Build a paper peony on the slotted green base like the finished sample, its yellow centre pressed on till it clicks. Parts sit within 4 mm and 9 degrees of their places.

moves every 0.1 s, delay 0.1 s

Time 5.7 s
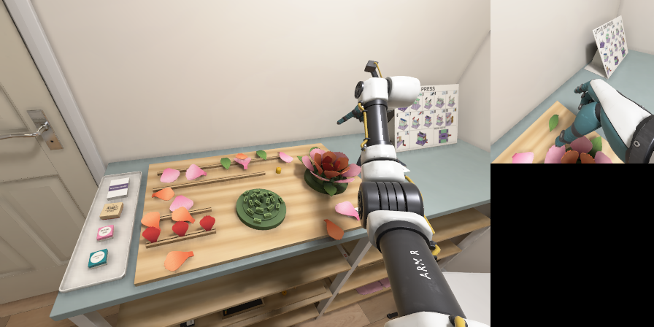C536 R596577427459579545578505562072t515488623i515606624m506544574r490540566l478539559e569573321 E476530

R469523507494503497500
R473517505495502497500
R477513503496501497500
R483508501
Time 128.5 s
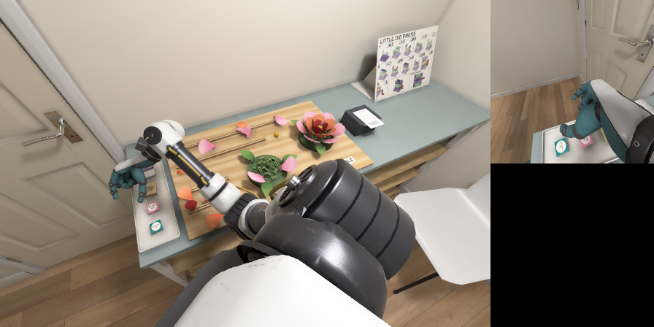C553 R418634322488572431401497514039t515510624i515584625m506543574r490540566l479539560e505624302 E447553

hold
hold
hold
hold
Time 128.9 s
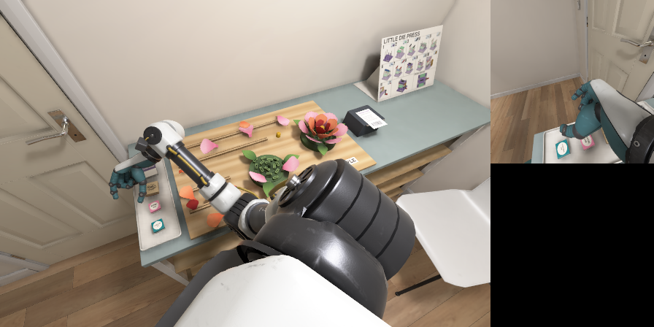C553 R417634322488572431401497514039t515510624i515584625m506543574r490540566l479539560e503624302 E447553

hold
hold
hold
hold
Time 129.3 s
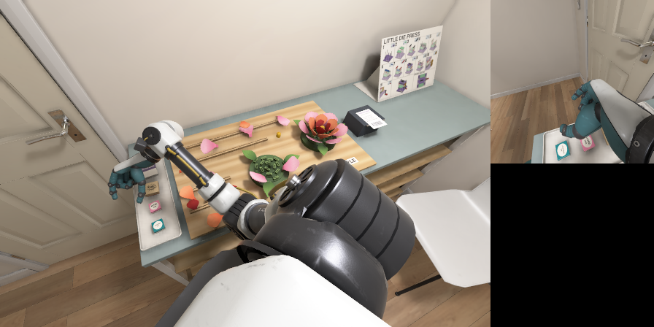C553 R417634322488572431401497514039t515510624i515584625m506543574r490540566l479539560e504624302 E447553

R505502513505506495500
R509506527510512490500
R514508538514516486500
R516509542515518484500
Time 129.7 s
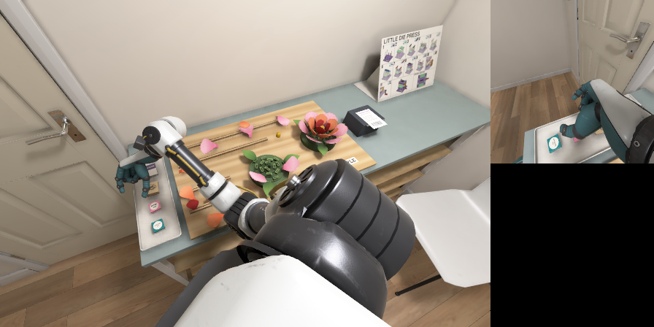C553 R420637332488580442404506528039t515510624i515584625m506543574r490540566l479539560e504623303 E447553

R518509545516520483500
R519509545516521483500
R520508545517521484500
R521508544517521484500
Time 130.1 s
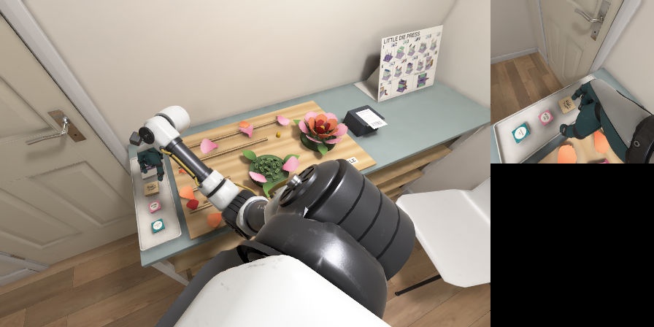C553 R428642352494593463419517556039t515510624i515584625m506543574r490540566l479539560e502622303 E447553

R523507544517521483500
R524507543517521483500
R524506543518522483500
R524506541518521484500
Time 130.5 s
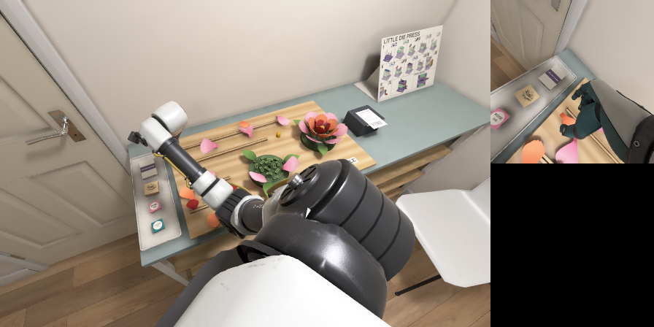C553 R438645371509598485444517581039t515510624i515584625m506543574r490540566l479539560e498621304 E447553

R525506540519521483500
R526505540519520483500
R527506539519520483500
R528508538520519483500
